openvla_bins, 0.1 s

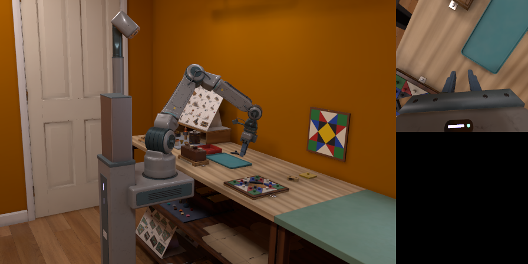R 230 110 1948, -24 93 28, 36 -18 91, 28. Base. Camera 604, 2 -98 -21

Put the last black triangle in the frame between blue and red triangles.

128 124 147 128 131 128 67 128 128 128
